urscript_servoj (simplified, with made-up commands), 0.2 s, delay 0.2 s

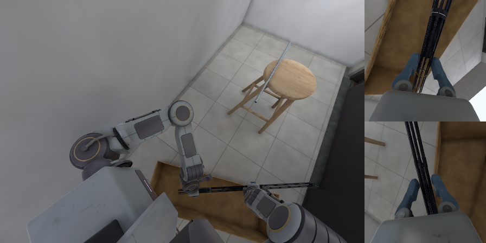R joints 113 -10 -5 109 8 23 -130, 420 -255 334, 47 -19 -86, -59 -80 -14, 25. L joints 84 -2 61 115 40 23 162, 182 -76 334, -5 -42 -91, -55 -74 38, 22. Torso joints 9. Base. Camera 195 43 1027, 23 28 -93, 78 -63 0
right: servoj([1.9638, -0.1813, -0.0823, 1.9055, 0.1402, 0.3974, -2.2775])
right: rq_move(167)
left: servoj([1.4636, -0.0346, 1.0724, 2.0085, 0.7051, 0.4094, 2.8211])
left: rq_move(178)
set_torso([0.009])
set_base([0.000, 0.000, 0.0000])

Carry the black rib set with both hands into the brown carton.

right: servoj([1.6943, -0.1754, 0.0493, 2.0343, 0.4636, 0.7502, -1.8986])
right: rq_move(255)
left: servoj([1.2856, -0.1175, 0.8573, 2.0267, 0.6205, 0.6290, 2.6955])
left: rq_move(253)
